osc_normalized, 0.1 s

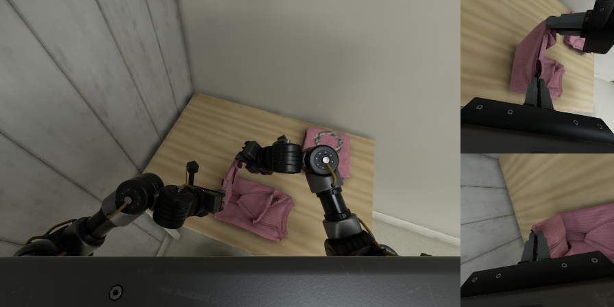R 493 -34 199, 44 52 -73, -28 -69 -67, 4. L 367 30 200, 45 -45 -77, -36 -88 31, 4. Base. Head 0 58. Camera 119 0 827, 53 0 -85, 0 -100 0

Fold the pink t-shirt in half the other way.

[0.011, 0.048, 0.001, 0.005, 0.000, 0.026, 0.98, 0.004, 0.036, 0.000, 0.000, 0.000, 0.022, 1.00, -0.006, 0.000, -0.023, 0.000, 0.000]
